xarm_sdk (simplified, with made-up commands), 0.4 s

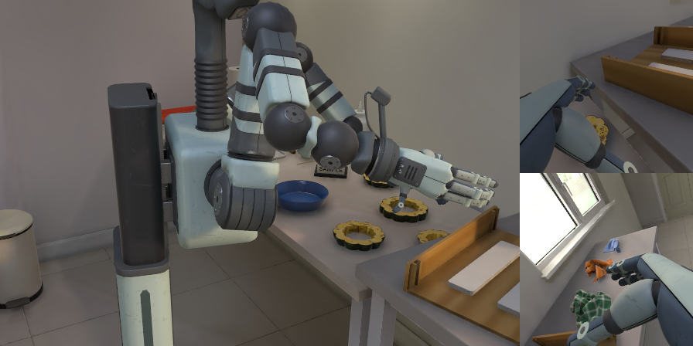R 356 -419 438, 92 31 -25, 29 -95 -13, 81, tips 13 -10 103, 18 89 104, 3 90 105, -11 90 102. L 582 32 141, 8 -64 -76, -100 -7 -5, 81, tips 13 31 89, 18 -110 90, 3 -110 91, -11 -111 88. Base. Camera -136 -1098 747, 24 90 -37, 97 -25 1
right.set_servo_cartesian([356.0, -419.0, 438.3, -153.1, -73.6, -8.9])
right.set_gripper_position(850)
right.move_thumb(12.5, -10.3, 103.3)
right.move_index(17.8, 89.0, 104.3)
right.move_middle(3.3, 89.6, 105.3)
right.move_ring(-10.6, 89.9, 102.2)
left.set_servo_cartesian([581.9, 31.9, 140.8, -176.0, -40.0, -88.7])
left.set_gripper_position(850)
left.move_thumb(12.9, 31.4, 89.3)
left.move_index(17.7, -110.3, 89.9)
left.move_middle(3.2, -110.4, 90.8)
left.move_ring(-10.7, -110.7, 88.0)
base.move(0.0, 0.0, 0.0)

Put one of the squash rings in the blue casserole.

right.set_servo_cartesian([355.9, -419.0, 438.4, -153.3, -73.7, -8.8])
left.set_servo_cartesian([644.7, 67.8, 130.4, -176.8, -29.0, -75.3])
left.move_thumb(12.4, 30.7, 89.6)
left.move_index(17.6, -109.9, 90.4)
left.move_middle(3.2, -110.5, 91.3)
left.move_ring(-10.6, -110.1, 88.2)
base.move(0.0, 0.2, 0.0)
